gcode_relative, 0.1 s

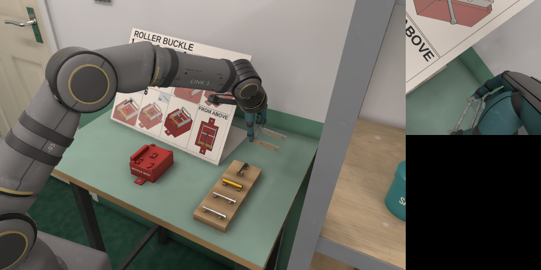R 566 -305 101, -3 -10 -100, 98 -20 -1, 33, tips 13 8 104, 13 71 105, 5 37 54. Base. Camera -126 -399 573, 77 27 -58, 33 -95 0

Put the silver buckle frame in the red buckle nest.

G91 G1 X-11.5 Y12.7 Z1.8 A0.1 B0.1 C-6.6 S18.8
